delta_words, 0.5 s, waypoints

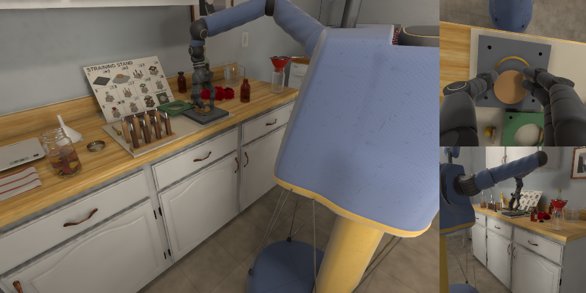R -84 436 1162, 14 96 -23, -70 -7 -71, 48, tips 0 -41 177, 15 29 178, -15 29 178. Base. Camera 1426, -1 52 86, 100 2 0

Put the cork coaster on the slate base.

R left 53 down 3 away 57 tipaway 19 cw 18 tipleft 14 close 13t500511499i500497500m500497500
